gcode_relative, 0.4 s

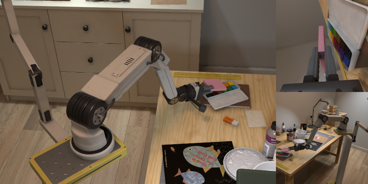R 736 113 80, 96 -19 -21, -21 4 -98, 9. Camera -288 -844 1209, 44 64 -63, 80 -60 -5

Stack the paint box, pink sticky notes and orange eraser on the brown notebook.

G91 G1 X27.9 Y-20.9 Z-12.3 A0.2 B-0.1 C2.0 S0.0
